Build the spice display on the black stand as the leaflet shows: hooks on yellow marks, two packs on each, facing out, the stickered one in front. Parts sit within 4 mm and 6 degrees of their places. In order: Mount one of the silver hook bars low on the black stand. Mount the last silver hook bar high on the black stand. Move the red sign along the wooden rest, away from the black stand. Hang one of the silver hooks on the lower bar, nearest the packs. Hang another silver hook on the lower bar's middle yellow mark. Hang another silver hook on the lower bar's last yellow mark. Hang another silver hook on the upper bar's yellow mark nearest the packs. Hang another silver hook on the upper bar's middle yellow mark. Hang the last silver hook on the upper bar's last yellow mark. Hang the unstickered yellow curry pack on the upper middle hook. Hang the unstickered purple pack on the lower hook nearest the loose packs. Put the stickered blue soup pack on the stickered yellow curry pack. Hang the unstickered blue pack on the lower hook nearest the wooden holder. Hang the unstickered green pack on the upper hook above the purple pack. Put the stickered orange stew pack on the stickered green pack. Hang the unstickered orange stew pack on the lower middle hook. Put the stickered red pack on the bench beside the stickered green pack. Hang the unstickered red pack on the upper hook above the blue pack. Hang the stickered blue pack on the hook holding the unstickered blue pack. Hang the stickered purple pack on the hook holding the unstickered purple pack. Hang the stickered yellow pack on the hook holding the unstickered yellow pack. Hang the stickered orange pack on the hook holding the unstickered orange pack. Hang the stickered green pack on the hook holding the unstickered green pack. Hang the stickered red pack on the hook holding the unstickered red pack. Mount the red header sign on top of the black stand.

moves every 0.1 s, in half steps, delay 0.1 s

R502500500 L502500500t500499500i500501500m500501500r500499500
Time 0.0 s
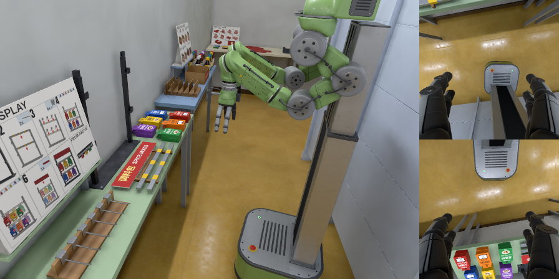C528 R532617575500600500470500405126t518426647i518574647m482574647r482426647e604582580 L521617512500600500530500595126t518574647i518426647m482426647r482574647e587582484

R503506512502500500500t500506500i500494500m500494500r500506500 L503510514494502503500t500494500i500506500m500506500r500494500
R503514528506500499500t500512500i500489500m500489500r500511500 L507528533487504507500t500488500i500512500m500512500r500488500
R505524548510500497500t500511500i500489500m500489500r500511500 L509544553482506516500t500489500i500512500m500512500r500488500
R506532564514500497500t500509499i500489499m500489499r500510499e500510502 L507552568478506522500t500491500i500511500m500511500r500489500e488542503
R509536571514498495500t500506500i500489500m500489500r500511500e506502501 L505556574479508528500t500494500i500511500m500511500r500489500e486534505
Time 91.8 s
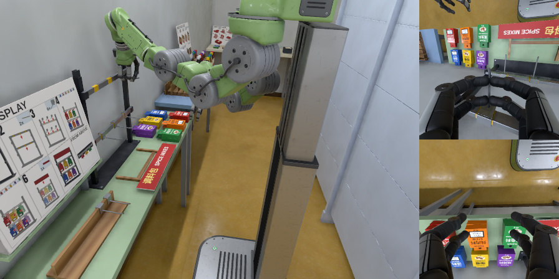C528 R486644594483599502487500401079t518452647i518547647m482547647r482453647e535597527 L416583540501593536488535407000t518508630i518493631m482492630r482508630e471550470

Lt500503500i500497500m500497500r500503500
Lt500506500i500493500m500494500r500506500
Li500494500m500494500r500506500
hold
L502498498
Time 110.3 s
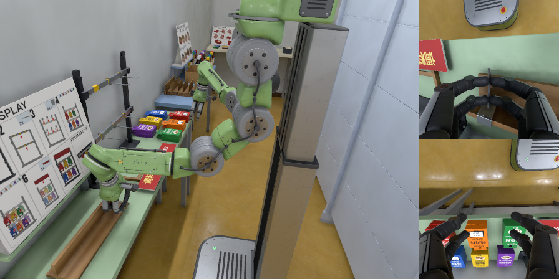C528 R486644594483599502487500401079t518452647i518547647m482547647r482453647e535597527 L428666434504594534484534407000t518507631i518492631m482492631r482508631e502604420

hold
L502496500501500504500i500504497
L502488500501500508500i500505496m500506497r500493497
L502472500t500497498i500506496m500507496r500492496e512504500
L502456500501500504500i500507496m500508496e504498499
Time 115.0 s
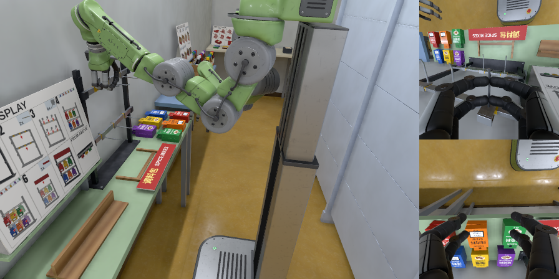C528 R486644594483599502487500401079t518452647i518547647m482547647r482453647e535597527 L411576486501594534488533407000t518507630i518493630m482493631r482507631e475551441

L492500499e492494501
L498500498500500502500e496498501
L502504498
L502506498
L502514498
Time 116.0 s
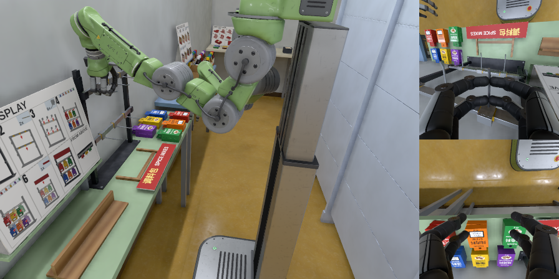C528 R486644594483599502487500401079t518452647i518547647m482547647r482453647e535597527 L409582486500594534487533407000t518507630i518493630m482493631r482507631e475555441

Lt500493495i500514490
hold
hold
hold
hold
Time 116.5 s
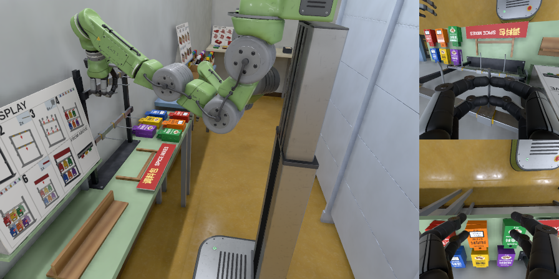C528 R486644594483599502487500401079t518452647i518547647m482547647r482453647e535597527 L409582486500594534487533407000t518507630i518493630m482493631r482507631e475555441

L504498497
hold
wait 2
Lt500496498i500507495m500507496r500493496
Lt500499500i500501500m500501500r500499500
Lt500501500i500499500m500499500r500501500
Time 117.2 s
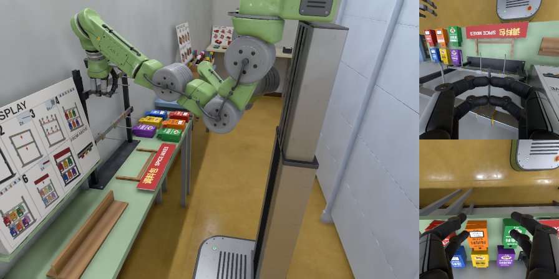C528 R486644594483599502487500401079t518452647i518547647m482547647r482453647e535597527 L409582486500594534487533407000t518507630i518493630m482493631r482507631e475555441

Lt500502500i500498500m500498500r500502500
Lt500503500i500497500m500497500r500503500
Lt500507500i500494500m500493500r500507500
Li500494500r500507500
Li500495500
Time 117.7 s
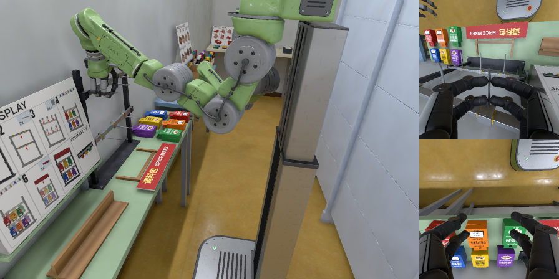C528 R486644594483599502487500401079t518452647i518547647m482547647r482453647e535597527 L409582486500594534487533407008t518513630i518488630m482488631r482512631e475555441

hold
hold
L505486493
L512466482500500502500
L522468469497498510500
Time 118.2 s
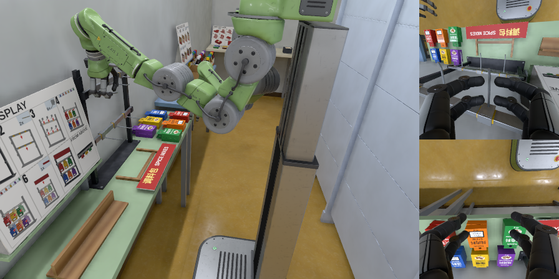C528 R486644594483599502487500401079t518452647i518547647m482547647r482453647e535597527 L410580485500594534487533407015t518515630i518485631m482485631r482516631e476553440

L537490459495498525500
L546510453495498535500
L552516451495496537500
L550520451493496537500
L548522453493498537500
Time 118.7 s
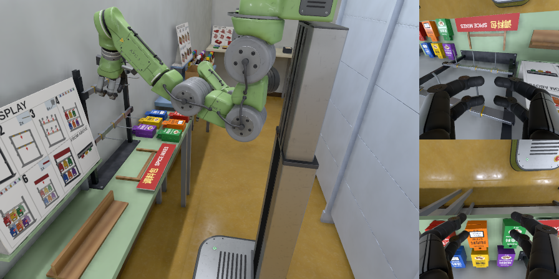C528 R486644594483599502487500401079t518452647i518547647m482547647r482453647e535596527 L419580474474592530482526405015t518515630i518485631m482485631r482516631e496570434

L546536451490498534500
L545558446487496526500
Re500498500 L539578446485496512500e563578475
L528592454485496494500
L517600461485496480500
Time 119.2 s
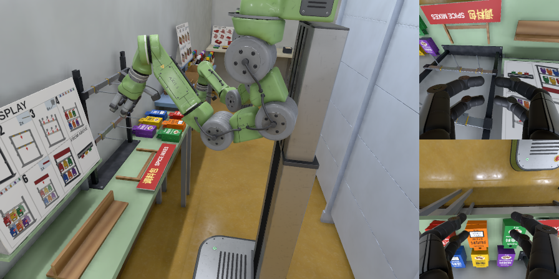C528 R486644594483599502487500401079t518452647i518547647m482547647r482453647e535596527 L430594461454586520480512403015t518515630i518485631m482485631r482516631e514591427

L510602466486496474500
L510602466486496474500
L513598458486496474500
L515588446489498477500
L519580433489498481500
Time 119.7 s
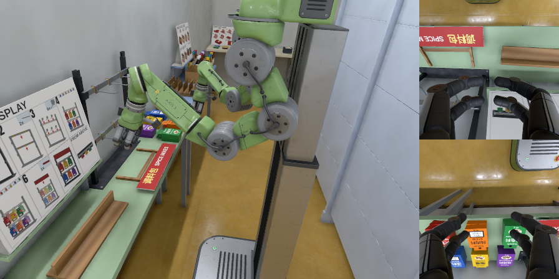C528 R486644594483599502487500401079t518452647i518547647m482547647r482453647e535596527 L433621450475597508485504401015t518515630i518485631m482485631r482516631e516594426

L524568420492498485500
L526554410492498489500
L527538404495498495500
L529526399
L529518397
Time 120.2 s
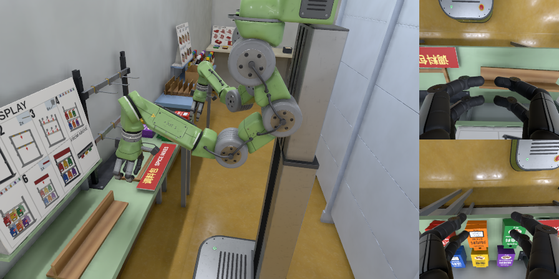C528 R486644594483599502487500401079t518452647i518547647m482547647r482453647e535596527 L440637425485599502487500401015t518515630i518485631m482485631r482516631e523598423

L528514395
L530514393
L530512395498500502500
L528512393
L528512393
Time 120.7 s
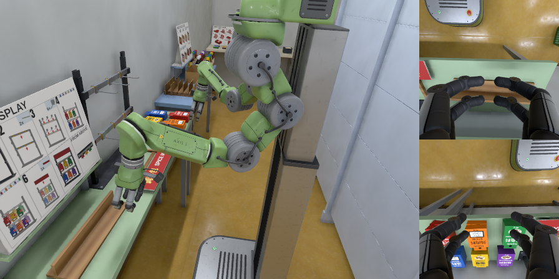C528 R486644594483599502487500401079t518452647i518547647m482547647r482453647e535596527 L447641400484599503487501401015t518515630i518485631m482485631r482516631e526601422

L528512395
L528512393
L528512395498500502500
L527512400
L523510412
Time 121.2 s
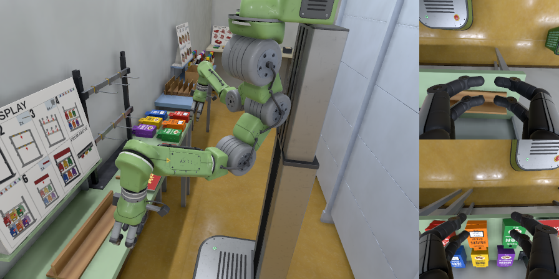C528 R486644594483599502487500401079t518452647i518547647m482547647r482453647e535596527 L454644372483599503487501401015t518515630i518485631m482485631r482516631e521602417

L518506435
L511502460
hold
L501498496
hold
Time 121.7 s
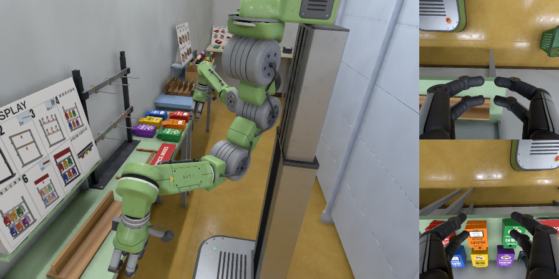C528 R486644593483599502487500401079t518452647i518547647m482547647r482453647e535596527 L457646360483599503487500401015t518515630i518485631m482485631r482516631e518602414

hold
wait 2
L500498502
hold
hold
L502500500
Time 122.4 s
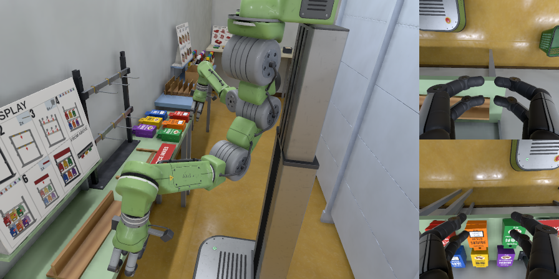C528 R486644594483599502487500401079t518452647i518547647m482547647r482453647e535596527 L457646360483599502487500401015t518515630i518485631m482485631r482516631e518602414

hold
B500499500
B501493500
B503481500
B505467500
B506455501
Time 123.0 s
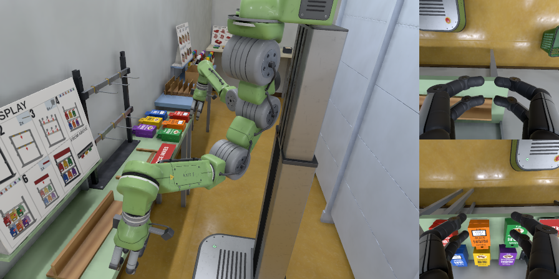C528 R486643599483599503487501401079t518452647i518547647m482547647r482453647e535596535 L457647366483599503487501401015t518515630i518485631m482485631r482516631e518602421

B507447501
Le498512498 B507444500
B507446500
B507451500
B506460500
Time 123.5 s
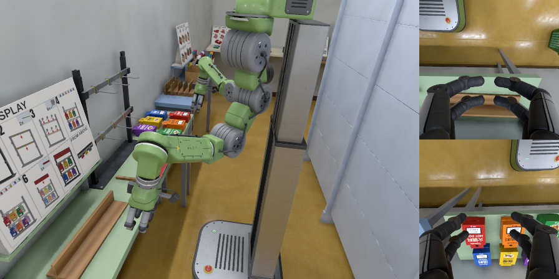C528 R486644632483599502487500401079t518452647i518547647m482547647r482453647e535596563 L457645399483599502487499401015t518515630i518485631m482485631r482516631e518603449

B504472500
B502486500
hold
hold
hold
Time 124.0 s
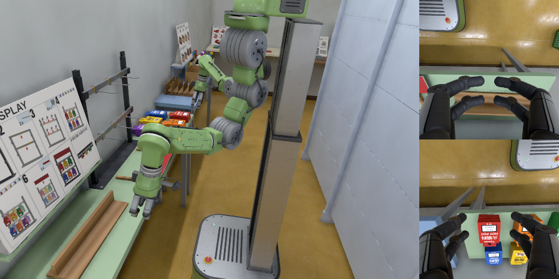C528 R486644637483599502487500401079t518452647i518547647m482547647r482453647e535596570 L457646403483599502487500401015t518515630i518485631m482485631r482516631e518603457

hold
hold
R477506497500500498500
R452508484499500496500
R426510473499500494500
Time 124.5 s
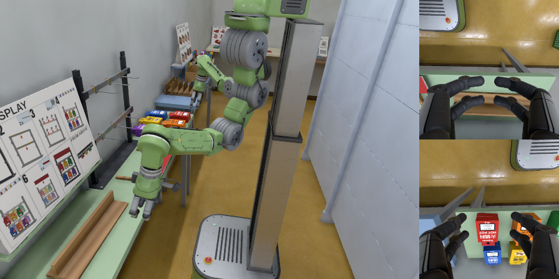C528 R479645635485599502487500401079t518452647i518547647m482547647r482453647e534596572 L457646404483599502487500401015t518515630i518485631m482485631r482516631e518603457

R409510468499502494500
R400512463499502494500
R398512463497500494500
R399512465497500494500
R399512465499500494500
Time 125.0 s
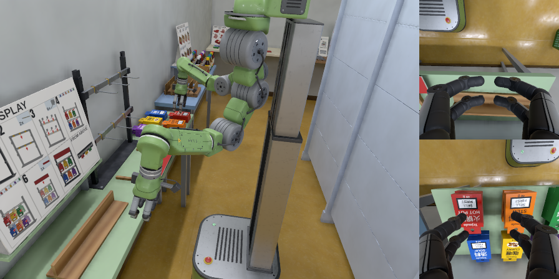C528 R455648626492600501486500401079t518452647i518547647m482547647r482453647e520594579 L457646403483599502487500401015t518515630i518485631m482485631r482516631e518603457

R399512465499500494500
R401512465499500494500
R401512465499502494500
R407510468499502496500
R428506475500500498500
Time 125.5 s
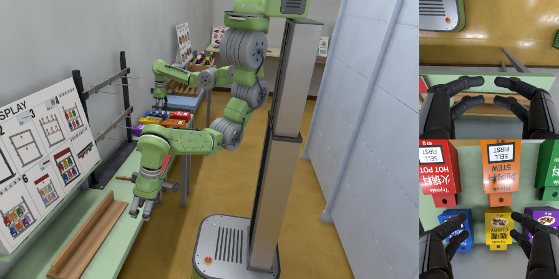C528 R426652616500600500485500401079t518452647i518547647m482547647r482453647e498588583 L457646403483599502487500401015t518515630i518485631m482485631r482516631e518603457

R451504482498500498500
R477502491
R494498499500500502500
hold
hold
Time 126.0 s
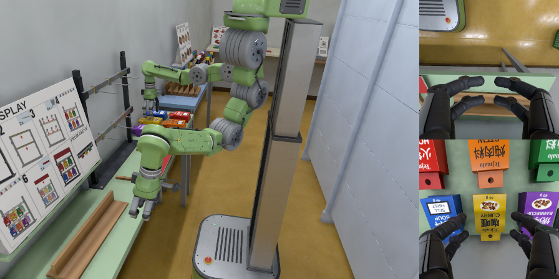C528 R421653614500600500486500401079t518452647i518547647m482547647r482453647e492585584 L457646403483599502487500401015t518515630i518485631m482485631r482516631e518603457

hold
hold
hold
hold
R502500502
hold
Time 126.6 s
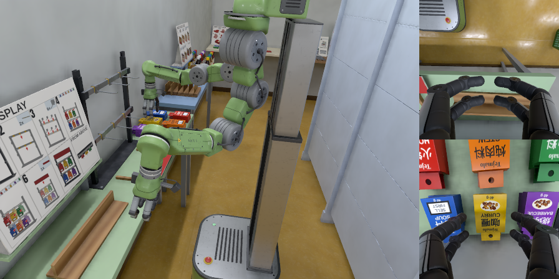C528 R421653615500600500486500401079t518452647i518547647m482547647r482453647e492585584 L457646403483599502487500401015t518515630i518485631m482485631r482516631e518603457

hold
hold
R499514496
R499530494
R499538494
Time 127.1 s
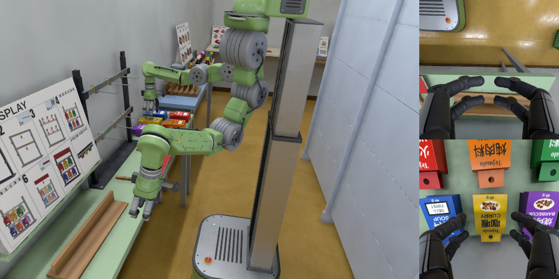C528 R421656614500600500486500401079t518452647i518547647m482547647r482453647e491586584 L457646403483599502487500401015t518515630i518485631m482485631r482516631e518603457

R500536498
R500530498
R502522500
R502510500
R502502500
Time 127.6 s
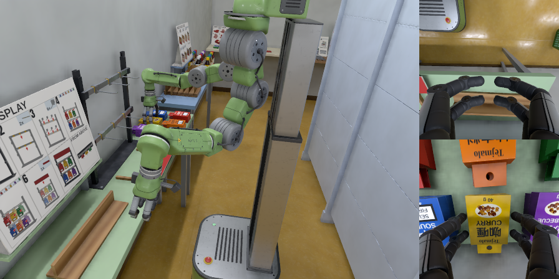C528 R420663614500600500486500401079t518452647i518547647m482547647r482453647e490588584 L457646403483599502487500401015t518515630i518485631m482485631r482516631e518603457

hold
Rt500504500i500497500m500497500r500503500
Rt500506500i500495500m500495500r500505500
Rr500505500
Rt500505500i500495500m500495500r500505500
Rt500499500i500499500m500495500r500505500
Rt500501500i500498500m500498500r500502500
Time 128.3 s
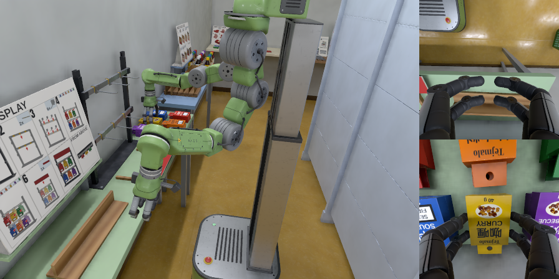C528 R420663614500600500486500401068t518458646i518542647m482542647r482458646e491588584 L457646403483599502487500401015t518515630i518485631m482485631r482516631e518603457

Rt500507499i500489499m500490499r500510499
Rt500515498i500480497m500480497r500520497
R502496500t500518497i500474495m500474495r500526495
R502476500
R504454499i500476496
R511432490503504506500t500515498i500477496m500477496r500523496
R517424478506506511500i500478496m500478496r500522496
R521440461507508519500i500479497m500479497r500522497
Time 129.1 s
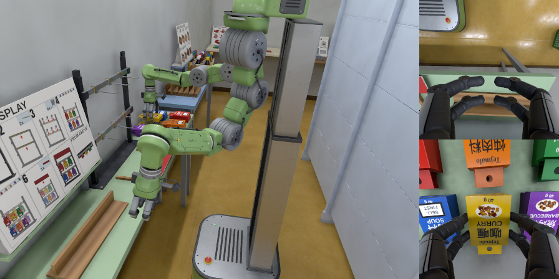C528 R421653612497600501484501401065t518460646i518541646m482540646r482459646e497587581 L457646403483599502487500401015t518515630i518485631m482485631r482516631e518603457

R521466447510512527500t500514498r500521497
R522482439512514533500
R522486439512514533500i500480497e592544451 Le500498500
R522486439510512533500
R522488439510512533500
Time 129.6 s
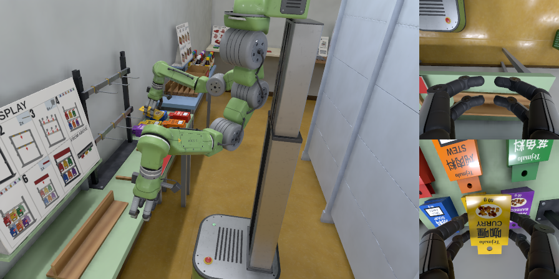C528 R426644598472595513472505404065t518460646i518541646m482540646r482459646e520597569 L457646403483599502487500401015t518515630i518485631m482485631r482516631e518603457

R520488439513514535500
R522488439513514535500
R522488439513514535500
R520486439513512535500
R520486439513512535500
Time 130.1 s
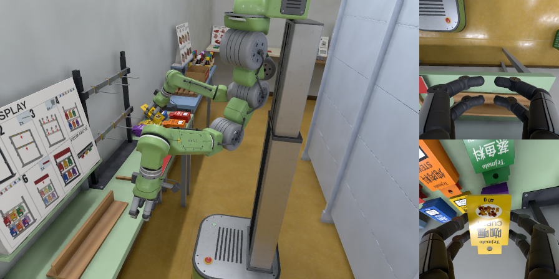C528 R431640581445578530458505410065t518460646i518541646m482541646r482459646e542601564 L457646403483599502487500401015t518515630i518485631m482485631r482516631e518603457

R520482437513510535500
R519476431511506537500
R517468427511502537500
R516458421511498537500
R514448420511492535500
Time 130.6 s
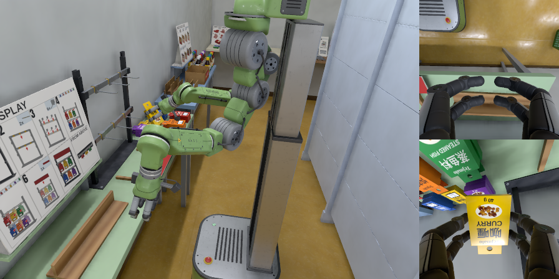C528 R435633565427555540452501412065t518460646i518541646m482541646r482459646e551603570 L457646403483599502487500401015t518515630i518485631m482485631r482516631e518603457

R511440418510488533500
R510438420510484531500
R506432423510480529500
R504432427510480527500
R504430425510478527500
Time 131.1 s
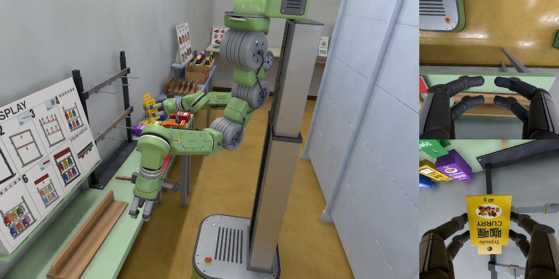C528 R436616543410529533465497407065t518460646i518541646m482540646r482459646e549604574 L457646403483599502487500401015t518515630i518485631m482485631r482516631e518603457

R504430425510478527500
R500432425509478525500
R494436424509480523500
R482450422507484519500
R468464426504488516500
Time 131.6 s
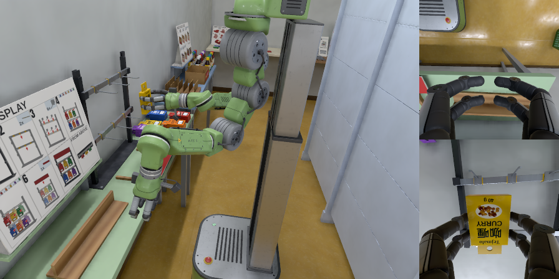C528 R435597522402505517483499401065t518460646i518541646m482540646r482459646e543605569 L457646403483599502487500401015t518515630i518485631m482485631r482516631e518603457

R464480442
R471492463502496502500
R486498484
R497500496
hold
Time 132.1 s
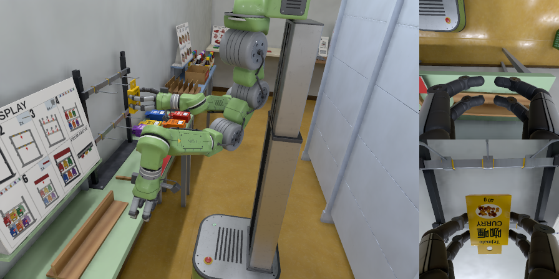C528 R428594510401500513487500401065t518460646i518541646m482541646r482459646e537606562 L457646403483599502487500401015t518515630i518485631m482485631r482516631e518603457

hold
hold
hold
R493500505
R483500508
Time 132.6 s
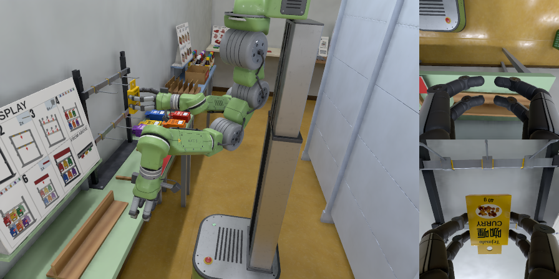C528 R428594510401500513487500401065t518460646i518541646m482541646r482459646e537606562 L457646403483599502487500401015t518515630i518485631m482485631r482516631e518603457

R473504510
R467506508
R459504507
R455500508
R457498508
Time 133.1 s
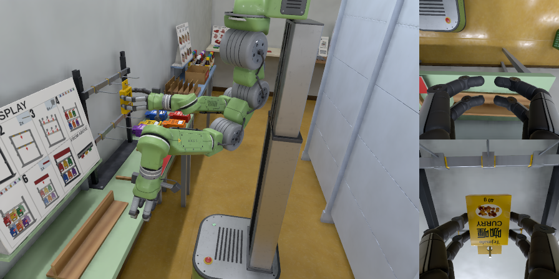C528 R417595512401500513487500401065t518460646i518541646m482541646r482459646e533606558 L457646403483599502487500401015t518515630i518485631m482485631r482516631e518603457

R465498507
R476498505
R486498504
R496502503
R502506502
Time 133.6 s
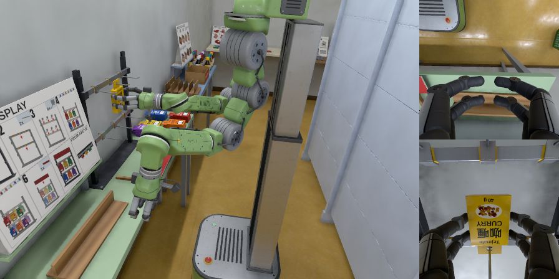C528 R411595513401500513487500401065t518460646i518541646m482541646r482459646e530606556 L457646403483599502487500401015t518515630i518485631m482485631r482516631e518603457

hold
hold
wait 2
R503498504
R504496503
R504496503
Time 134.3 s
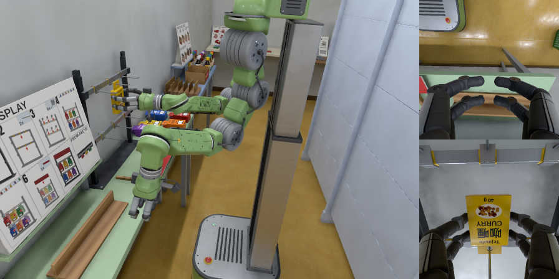C528 R411596513401500513487500401065t518460646i518541646m482541646r482459646e530606556 L457646403483599502487500401015t518515630i518485631m482485631r482516631e518603457

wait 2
Rt500507499i500490499m500490499r500510499
Rt500501500i500499500m500499500r500501500
Rt500499500i500501500m500501500r500499500
Rt500499500i500501500m500501500r500499500
Rt500498500i500501500m500501500r500498500
Rt500498500i500502500m500502500r500498500
Rt500493500i500506500m500506500r500494500
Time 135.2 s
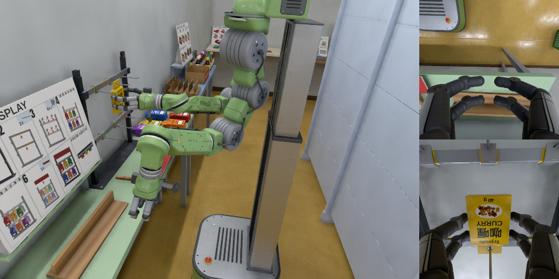C528 R411596513401500513487500401072t518456646i518544646m482544646r482456646e530606556 L457646403483599502487500401015t518515630i518485631m482485631r482516631e518603457

Rt500495500
Ri500503500m500504500r500497500
Ri500501500m500501500r500499500
R516498500
R538498499
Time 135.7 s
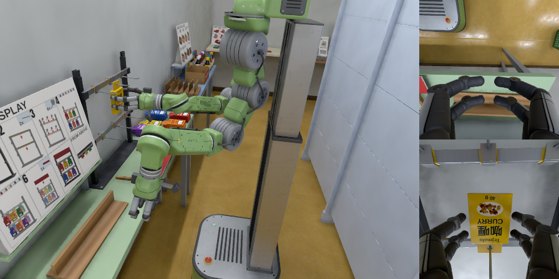C528 R411596513401500513487500401081t518451646i518548646m482548647r482452646e531606556 L457646403483599502487500401015t518515630i518485631m482485631r482516631e518603457

R565500502
R588498509
R592504524497506496500
R580512544492514489500
R556520557489520481500
